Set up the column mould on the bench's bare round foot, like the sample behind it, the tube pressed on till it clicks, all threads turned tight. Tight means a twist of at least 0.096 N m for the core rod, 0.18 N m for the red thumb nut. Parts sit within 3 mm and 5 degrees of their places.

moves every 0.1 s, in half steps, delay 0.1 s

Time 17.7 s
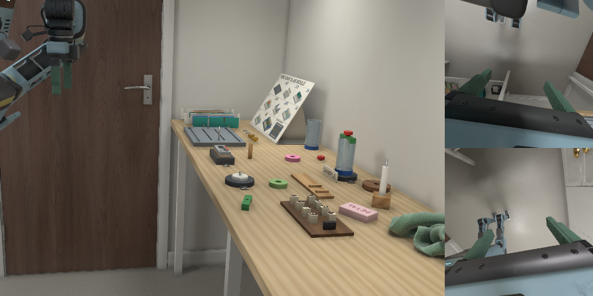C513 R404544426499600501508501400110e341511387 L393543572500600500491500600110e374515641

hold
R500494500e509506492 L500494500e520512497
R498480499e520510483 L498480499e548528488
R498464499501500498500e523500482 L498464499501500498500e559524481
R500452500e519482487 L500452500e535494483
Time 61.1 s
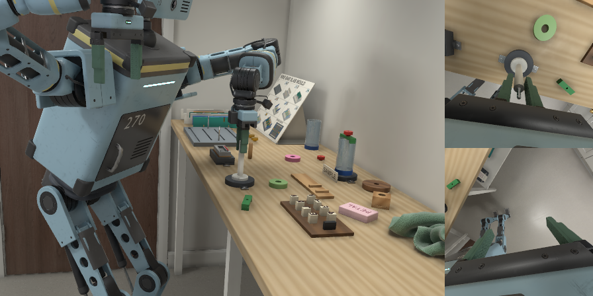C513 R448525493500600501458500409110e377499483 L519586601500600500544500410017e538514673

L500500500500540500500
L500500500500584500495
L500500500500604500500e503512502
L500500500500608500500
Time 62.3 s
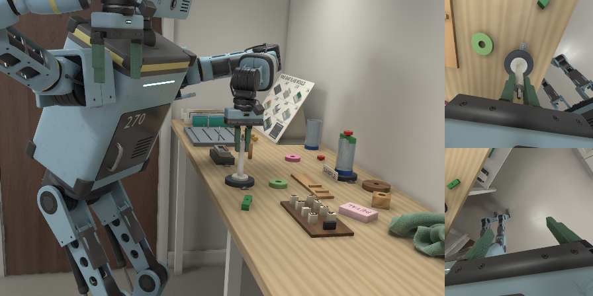C513 R448525494500600500458500409110e377499483 L519587601500600500400500495017e540520674

L498500499501608498500
L498500499501608498500
L498500499501610498500e501506496
L498500499501608498500
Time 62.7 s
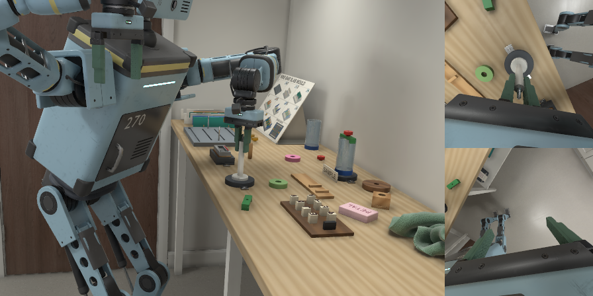C513 R449525493500600501458500409110e378500483 L519587601500600500421500561017e540522675

L498500499501608498500
L498500499501608498500e501504498
L498500499501610498500
L498500499501608498500
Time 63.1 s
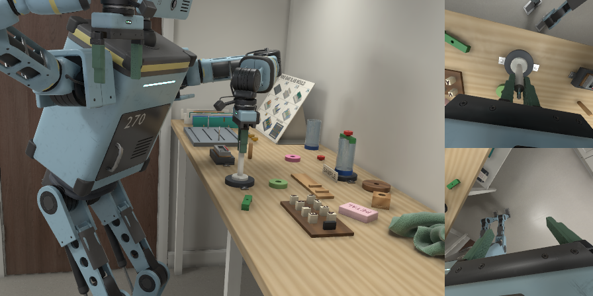C513 R449525493500600501458500409110e377499483 L519587601500600500490500599017e540523675

L497500500501608498500
L497500500501604498500e501504498
L497500500501582498500
L497500500501554498500
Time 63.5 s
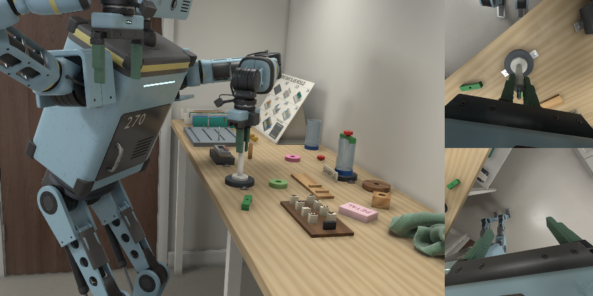C513 R449525493500600501458500409110e378500483 L519587601500600500564500577017e540525675

L497500500500528500500
hold
hold
L497500500500502500521
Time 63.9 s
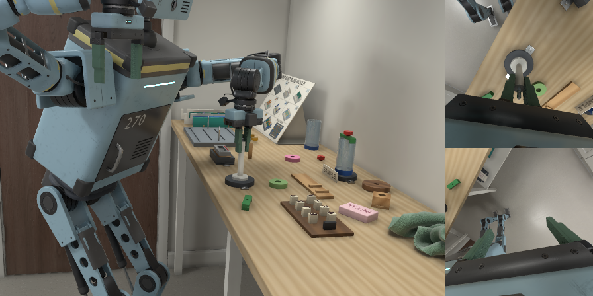C513 R449525493500600501458500409110e378500483 L519587601500600500581500559017e541526675

hold
hold
hold
hold
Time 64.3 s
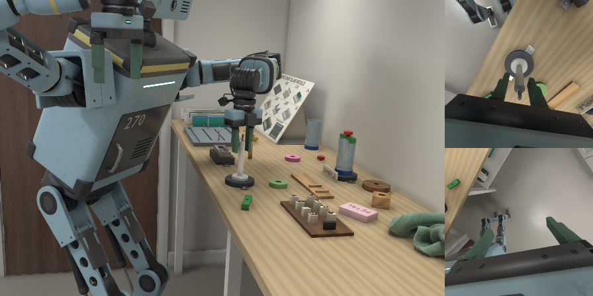C513 R448525493500600501458500409110e378500483 L518587601500600500581500558038e541526675

hold
L500500500500454500500e498492499
L500500500500406500500
L500500500500390500500
L502502501500390500500e498490499
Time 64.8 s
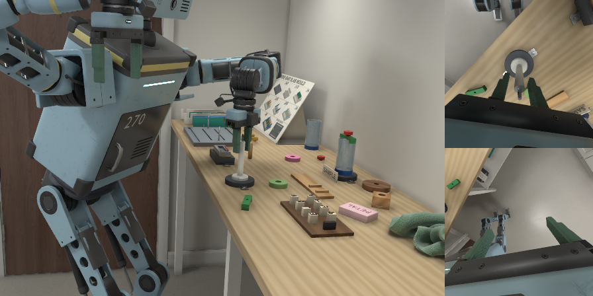C513 R448525493500600501458500409110e377499483 L519587601500600500548500587038e540525674

L502500501500388500500
L500498500500388500500
L498500499500388500500
L500500500498390499500e499490502
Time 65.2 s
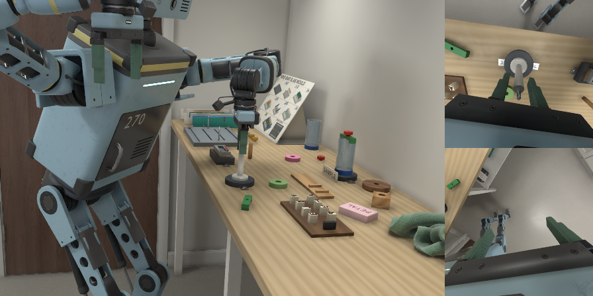C513 R448525493500600501458500409110e377499483 L519587601500600500478500598038e540523674

L500500500498390499500
L500500500500388500500e498490499
L500498500500388500500
L500500500498388499500e497486500
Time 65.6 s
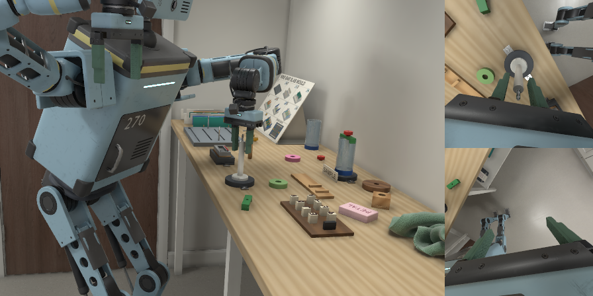C513 R448525493500600500458500409110e377499483 L519587601500600500409500541038e540521674

L500502500498390499500
L500496500500394500500
L500478500499420502500
Re500502500 L500456500500446500500e491468506
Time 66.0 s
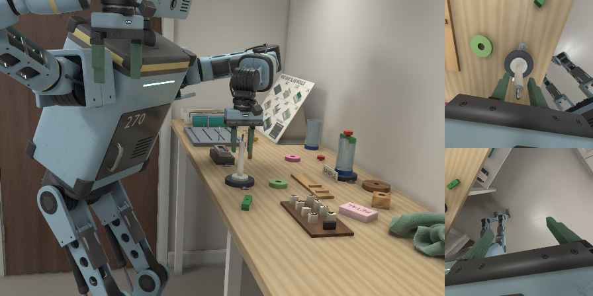C513 R448525493500600501458500409110e377499483 L519587601500600500404500472038e539519674

L499436502500460500500
L500424503500462500540
L515424521500464500540
L528438543500464500540
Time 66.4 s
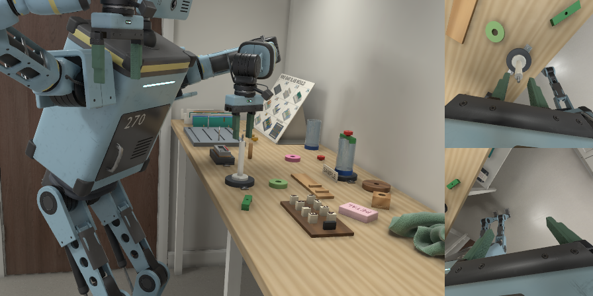C513 R448525493500600501458500409110e378500483 L519574601500600500420500440038e537512676

L538460563497464498540
L547478574493466492540e476500594
L552490581493466490538e471508598
L552494581493466490500
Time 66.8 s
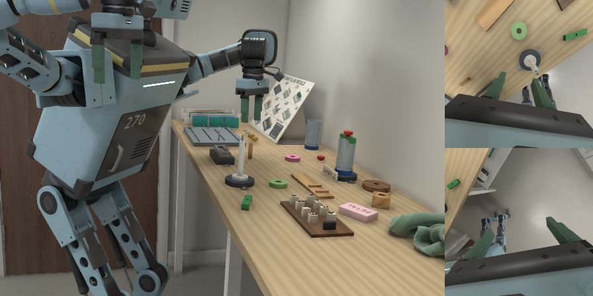C513 R449525493500600501458501409110e378500483 L527564613503600498439500421061e533509691

L552498581495464489500
L555500580495464489500
L555502580497466488500
L554502582497466488500
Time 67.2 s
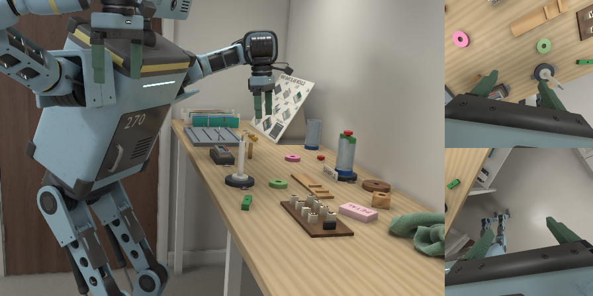C513 R448525493500600501458501409110e378500483 L538563631512599495462500407085e526515711

L554500582497466488500e459526559
L553500583499464487500e460526555
L553500583499464487500e462526544
L554502582499466487500e462524542
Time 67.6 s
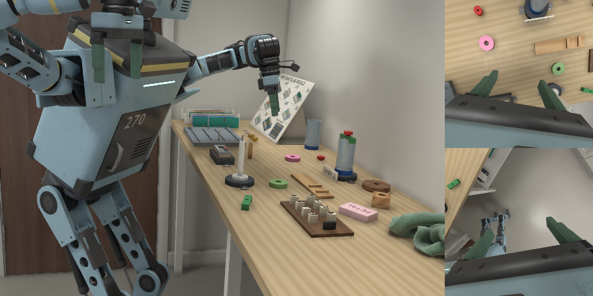C513 R448525493500600501458501409110e377500483 L550564649522597497488500401085e517521724

L554500582499466487500e467526535
L553500583502466487500
L552502585504466488500
L552500585504464488500
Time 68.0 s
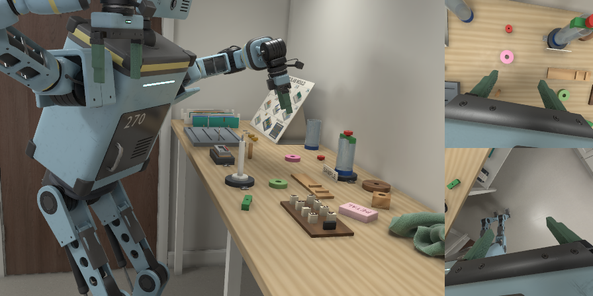C513 R448525493500600501458500409110e377499483 L561564667531595504513500401085e509527732

L553498583502464487500
L553500586504464488500
L552502588507466488500
L552504585507466488500
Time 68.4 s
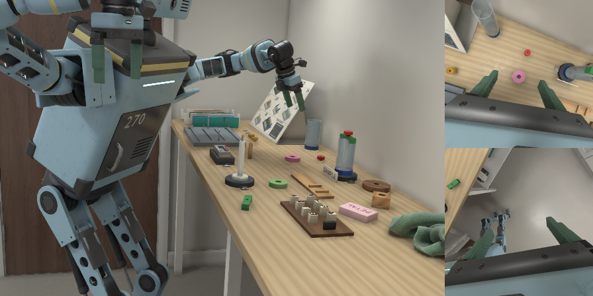C513 R448525493500600501458501409110e377499483 L572564686536592515539500408085e505531736

L552506585507464488500
L550508584508464489500
L548514583509466492500
L548520580509466492500
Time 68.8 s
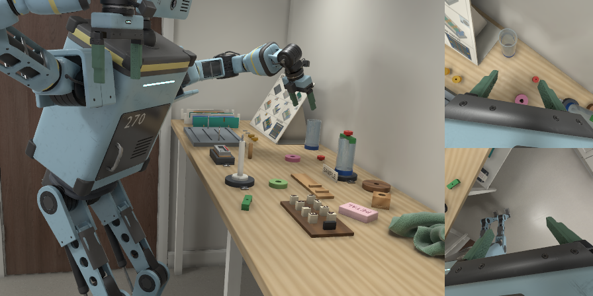C513 R448525493500600501458500409110e377499483 L583565705538587530562500422085e504532736

L542528571510466490500
Re500502500 L533532559510468490500e517492487
L524530538506480495500
L515522521
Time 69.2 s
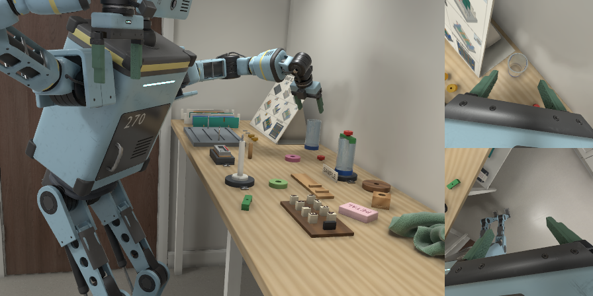C513 R449525493500600501458500409110e378500483 L592572722533582546581501441085e507531734

L507518510
L504510505
hold
hold
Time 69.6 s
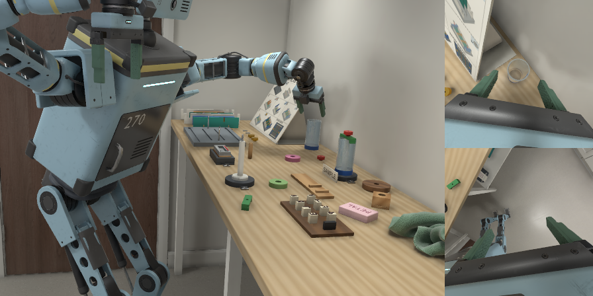C513 R448525493500600501458500409110e378500483 L594575724533582547582501442085e508532734

L500500500
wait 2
L502518507
L507534515
L512544521498498499500
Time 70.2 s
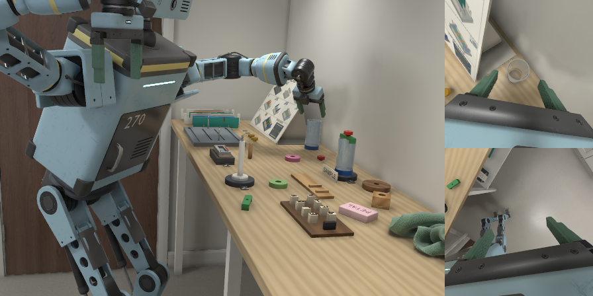C513 R448525493500600501458500409110e378500483 L594576725533582547581501442085e508532734

L515544521
L515544521
L515540521
L513532517
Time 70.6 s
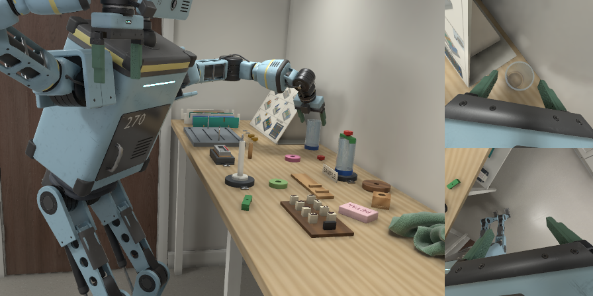C513 R448525493500600501458500409110e378500483 L597586729533582547582500443085e508534734

L511522513
L505510506
hold
hold
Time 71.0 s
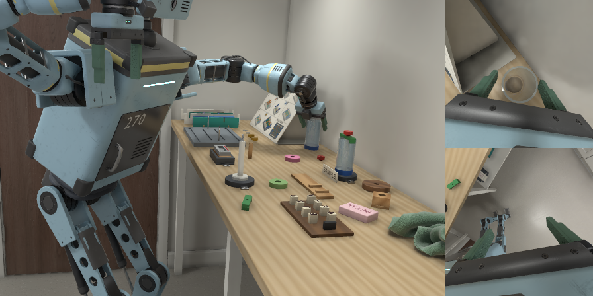C513 R448525493500600501458500409110e378500483 L599591732533582547582500443085e509534733

L500500500500500500466
hold
hold
hold
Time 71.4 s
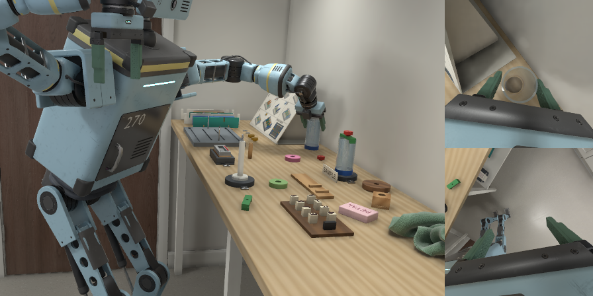C513 R448525493500600501458500409110e378500483 L599591732533582547582500443062e509534733

hold
hold
hold
L500500500500500500490
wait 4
L495474494
L489448485
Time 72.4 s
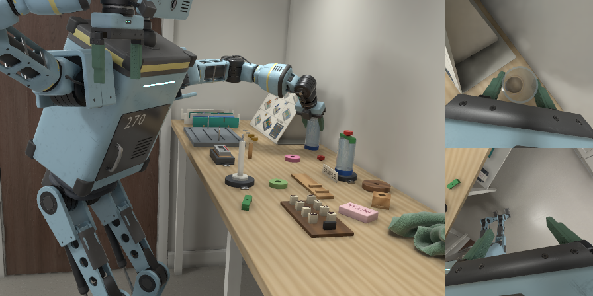C513 R448525493500600501458500409110e378500483 L599590732533582547582500443058e509534733

L476432468
L464428451
L454434434
L449446421500502500500
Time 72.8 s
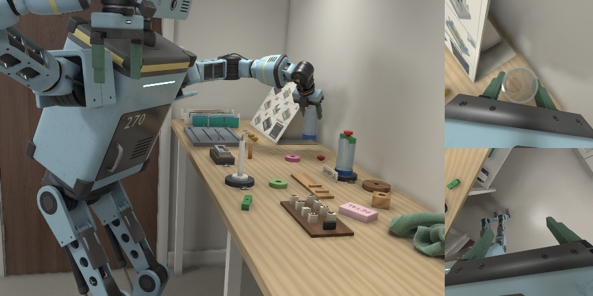C513 R448525493500600501458500409110e378500483 L593576724533582547582499443058e507533734

L446458411500510500500
L444464407500518500500
L444466407502520501500e502486494
L443468406500522503500e507482490
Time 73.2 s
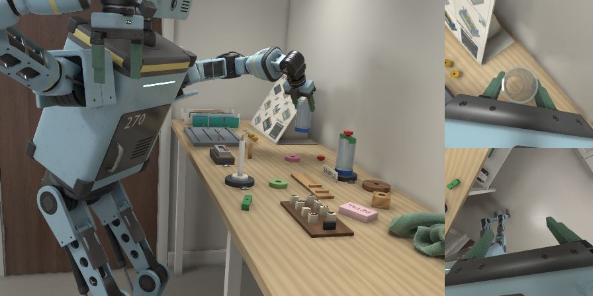C513 R448525493500600501458500409110e378499483 L580566702539582543575499434058e507531734

L444470404499522502500e516480485
L444474404499522502500e519476481
L445470403500524500500
L444470404502524501500
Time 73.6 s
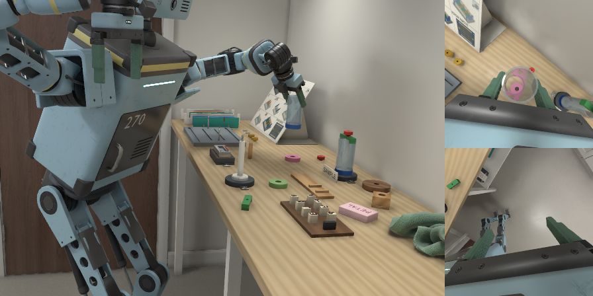C513 R448525493500600501458500409110e378499483 L569559682545582536563499422058e511526731

L444472404502522501500
L444472404499522502500
L444472404499522502500e535454449
L444470404500522500500e535446439
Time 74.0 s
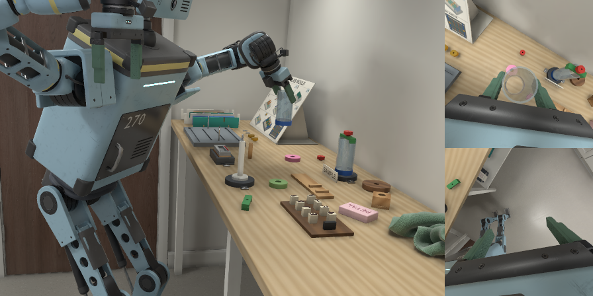C513 R448525493500600501458500409110e378499483 L558554664550582529551500414058e517521724

L442472403500524500500e534448433
L442474403499524502500e530450428
L442476403499522502500e528448421
L442478403500522500500e524448413
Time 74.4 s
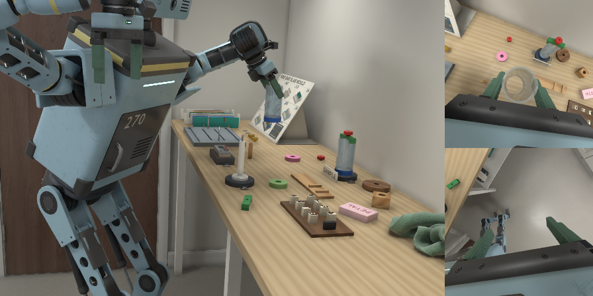C513 R448525493500600501458500409110e378499483 L546547643554582520536500407058e524509710

L442480403500522500500e520452408
L442486403500522500500e515456405
L442492403500522500500e511460401
L442498403500522500500e506466400
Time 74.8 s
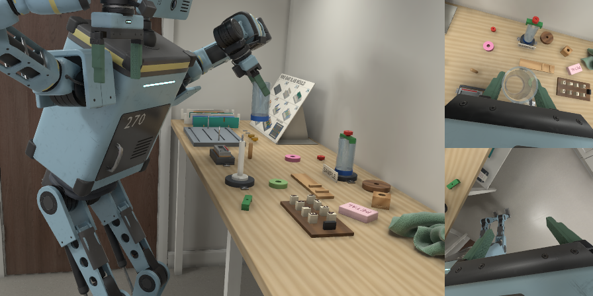C513 R448525493500600500458500409110e378499483 L534544622557581511520500402058e528499691

L448504412499520502500e499474407
L456508425499516502500
L469512450
L482514470
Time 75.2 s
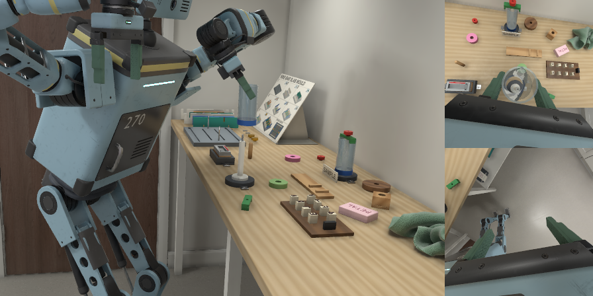C513 R448525493500600501458500409110e378500483 L522545603557582504507500400058e529492668

L492510484
L496506492
hold
hold
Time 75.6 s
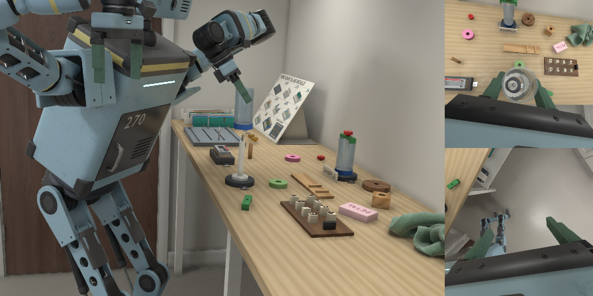C513 R448525493500600501458500409110e378500483 L521547601557582504507500400058e529493665

hold
L500500500
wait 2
L500522500
L500546500
L501566498
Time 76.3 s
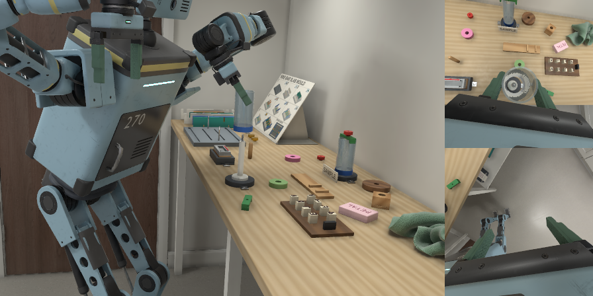C513 R448525493500600501458500409110e378500483 L521550601557582504507500400058e529493664

L501576498
L500580500e513534475
L499580502
L499574502
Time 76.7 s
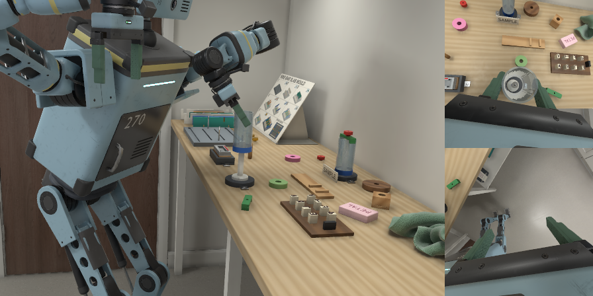C513 R448525493500600501458500409110e378500483 L521569601557582504507500400058e534503658

L500566500
L500550500503500500500
L500532500
L500518500
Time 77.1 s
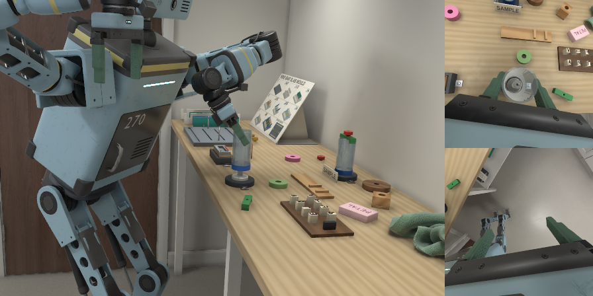C513 R449525493500600501458500409110e378500483 L521579601557582505507501400058e536509655

L500508500
L500504500
hold
hold
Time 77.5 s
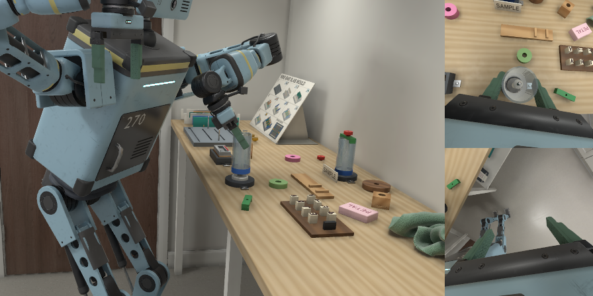C513 R448525493500600501458500409110e378500483 L521581601558582505507501400058e536510654

L500500500
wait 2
L500502500
L498506499
L497508498
L498508499
L500510500
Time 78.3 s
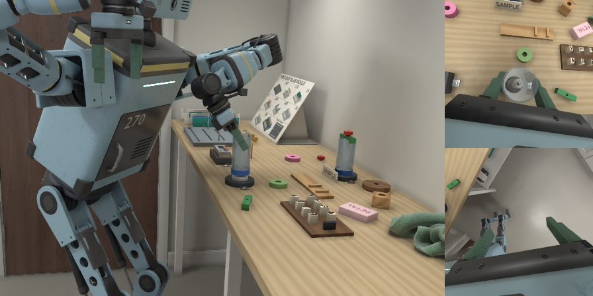C513 R448525493500600501458500409110e378500483 L521583600557582505507501400058e537512653

L500510500
L500510500
L500510500
L500510500
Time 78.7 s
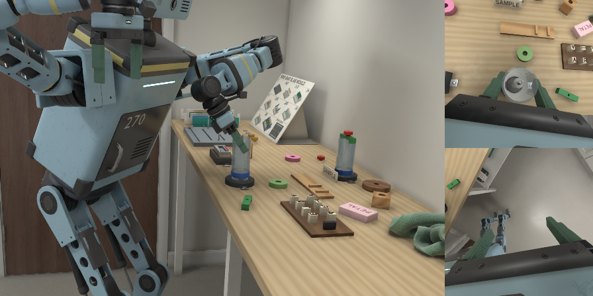C513 R448525493500600501458500409110e378500483 L521585600557582505507501400058e537513652

L500510500e501500498
L500510500e501500498
L500510500e501506496
L500514500e500508493
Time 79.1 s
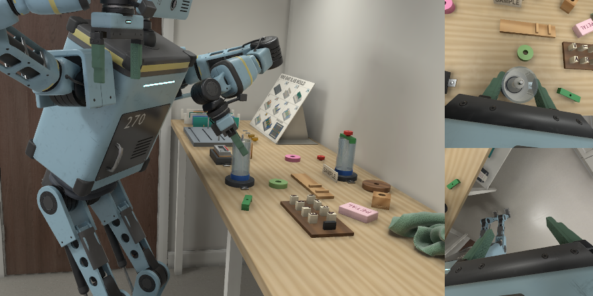C513 R448525493500600501458500409110e378500483 L521586600557582504507501400058e537513652

L500520500
L500524500
L503500500500500500500
L503500500499500502500
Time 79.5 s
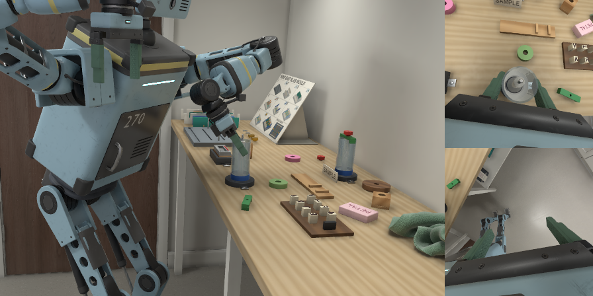C513 R448525494500600501458500409110e378499483 L521586600558581505507501400058e537513651

hold
L500502500500500500500
hold
hold
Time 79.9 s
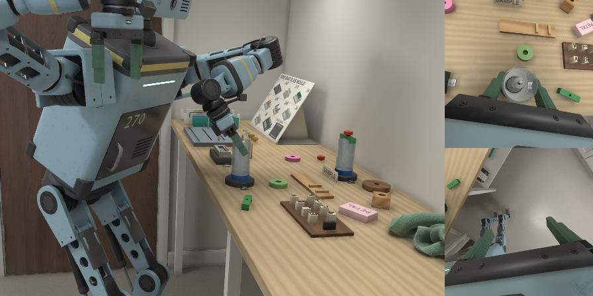C513 R448525493500600501458500409110e377499483 L521586600558582504507500400058e537513652

hold
L500504500
L500508500499500502500
L500510500
L500514500
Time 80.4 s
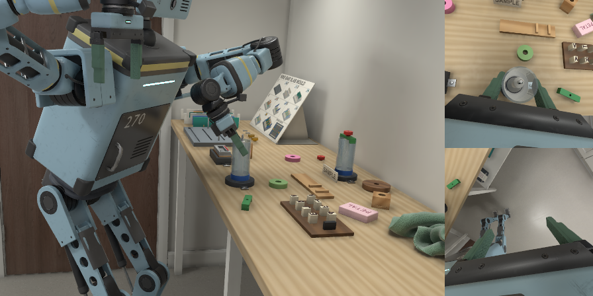C513 R448525493500600501458500409110e377499483 L521586600558582504507500400058e537513652

L500518500
L500522500
L497526498
L497530498
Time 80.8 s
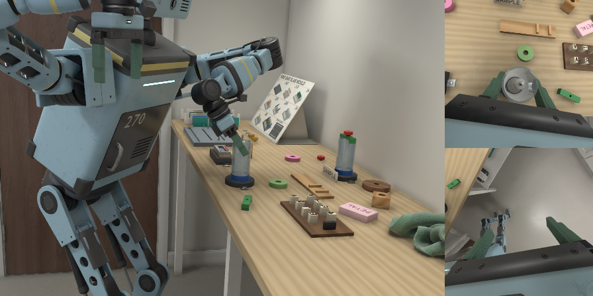C513 R448525494500600500459500409110e378499483 L521587601558582504507500400058e537514653

L497534498502502501500
L501500498500500500500
L500500497500502503500
hold
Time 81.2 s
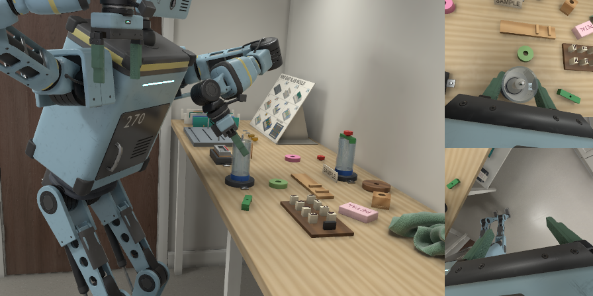C513 R448525494500600501458500409110e378500483 L521587601559581504507500400058e537514652

hold
hold
hold
L495498496
hold
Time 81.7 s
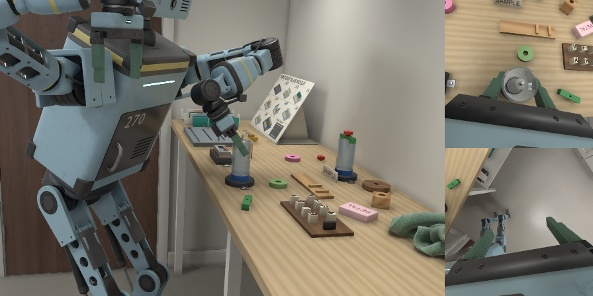C513 R448525493500600500458500409110e377499483 L521587601558581504507500400058e537514652

hold
hold
L498500499500500500500
hold
hold
hold
L500500500
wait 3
L500500500500500500521
